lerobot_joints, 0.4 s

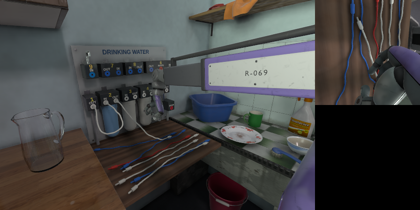R joints 8 84 214 15 -89 127, 754 -21 153, 38 62 -68, -61 -39 -69, 9, tips 17 28 104, 17 68 105, 6 36 87, -9 32 79, -18 32 70. Torso joints 708. Base. Camera 128 370 462, 77 -56 -31, -60 -80 -3
{"j1.pos": 7.7, "j2.pos": 83.7, "j3.pos": 214.2, "j4.pos": 14.8, "j5.pos": -89.5, "j6.pos": 126.7, "grip.pos": 10, "thumb_x.pos": 17.3, "thumb_y.pos": 27.8, "thumb_z.pos": 103.9, "index_x.pos": 17.5, "index_y.pos": 67.9, "index_z.pos": 105.4, "middle_x.pos": 6.3, "middle_y.pos": 36.0, "middle_z.pos": 86.7, "ring_x.pos": -8.7, "ring_y.pos": 31.6, "ring_z.pos": 78.7, "little_x.pos": -17.9, "little_y.pos": 32.0, "little_z.pos": 70.0, "t1.pos": 708.0, "forward.pos": 0.0, "left.pos": 0.0, "turn_left.pos": 0.0}

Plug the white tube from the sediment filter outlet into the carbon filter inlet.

{"j1.pos": 5.9, "j2.pos": 80.4, "j3.pos": 230.6, "j4.pos": -1.9, "j5.pos": -94.8, "j6.pos": 142.9, "grip.pos": 10, "thumb_x.pos": 17.3, "thumb_y.pos": 27.8, "thumb_z.pos": 103.9, "index_x.pos": 17.4, "index_y.pos": 68.0, "index_z.pos": 105.0, "middle_x.pos": 6.3, "middle_y.pos": 36.1, "middle_z.pos": 87.0, "ring_x.pos": -8.7, "ring_y.pos": 31.4, "ring_z.pos": 78.2, "little_x.pos": -17.7, "little_y.pos": 32.2, "little_z.pos": 70.7, "t1.pos": 708.0, "forward.pos": 0.1, "left.pos": 0.0, "turn_left.pos": 0.0}
